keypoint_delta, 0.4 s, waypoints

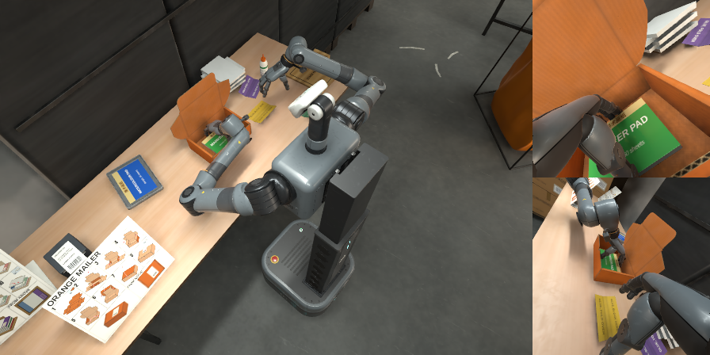R -4 1182 1164, 0 100 -1, -97 0 -26, 94, tips 16 -9 123, 29 102 125, 6 102 124, -18 102 121. L -258 1309 1007, -3 100 3, 77 5 -64, 96, tips 16 17 120, 29 -105 124, 6 -105 125, -18 -105 121. Base. Camera 2237, -3 86 51, 100 4 0

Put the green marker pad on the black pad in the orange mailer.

R500500500504500502495500499t500500501i500500500m500500500r500500500 L500503500501499498501501498t501506497i500503501m500501500r500498499 B500500500
